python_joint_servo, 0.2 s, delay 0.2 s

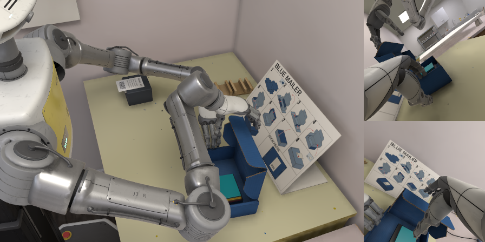R joints 65 26 -65 114 26 -99 84, 626 35 271, 14 1 -99, 99 4 14, 104, tips 9 -10 133, 24 109 136, 6 113 136, -11 113 131. L joints 28 43 -31 90 113 -62 -73, 576 155 67, 2 -51 -86, -2 86 -51, 60, tips 12 -13 134, 24 -88 135, 6 -89 135, -11 -89 131. Torso joints 796. Base. Camera 328 -710 1074, 12 70 -71, 99 -16 1
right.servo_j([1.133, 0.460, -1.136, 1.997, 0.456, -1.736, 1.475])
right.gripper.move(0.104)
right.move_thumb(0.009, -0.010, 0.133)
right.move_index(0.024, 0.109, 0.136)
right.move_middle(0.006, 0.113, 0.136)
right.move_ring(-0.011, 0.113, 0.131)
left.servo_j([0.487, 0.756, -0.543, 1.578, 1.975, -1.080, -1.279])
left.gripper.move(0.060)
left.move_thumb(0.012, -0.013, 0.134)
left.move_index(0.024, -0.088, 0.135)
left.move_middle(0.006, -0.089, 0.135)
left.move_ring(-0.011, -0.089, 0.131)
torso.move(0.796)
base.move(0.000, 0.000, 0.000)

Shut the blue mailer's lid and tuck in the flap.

right.servo_j([1.083, 0.441, -1.153, 1.925, 0.481, -1.674, 1.456])
right.move_thumb(0.009, -0.011, 0.133)
right.move_index(0.024, 0.112, 0.135)
right.move_middle(0.006, 0.113, 0.135)
left.servo_j([0.491, 0.756, -0.558, 1.576, 1.955, -1.072, -1.263])
left.gripper.move(0.044)
left.move_middle(0.006, -0.079, 0.134)
left.move_ring(-0.011, -0.090, 0.131)
